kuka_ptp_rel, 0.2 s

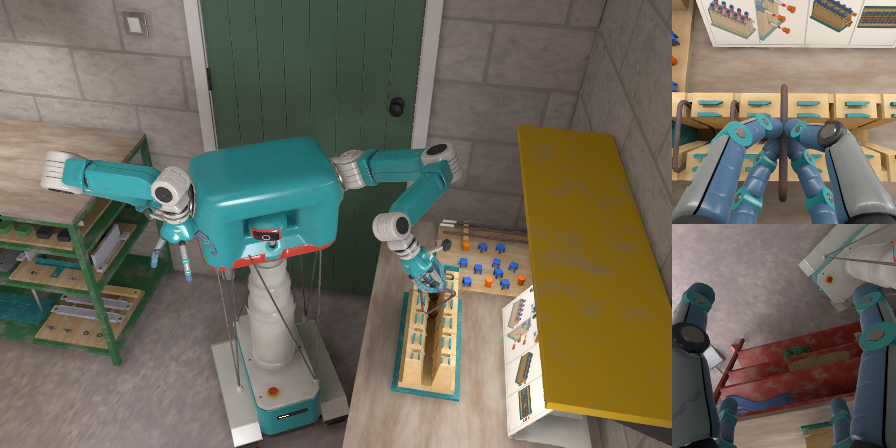R joints 152 84 -112 121 -46 92 147, 322 -269 289, 0 0 -100, 0 100 0, 126, tips 0 -73 123, 72 0 123, 0 72 123, -72 0 123. L joints 115 61 -94 97 -97 100 71, 542 317 217, 29 52 -81, 89 16 42, 3, tips 0 10 124, 11 0 124, 0 -7 123, -7 0 123. Torso joints 311. Base. Camera 1494 -293 1287, -74 26 -62, 33 95 1

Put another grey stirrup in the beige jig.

L: PTP_REL {A1 -1.35, A2 -0.41, A3 -0.40, A4 0.54, A5 -0.74, A6 -0.76, A7 1.58}
L: GRIP(0.6)
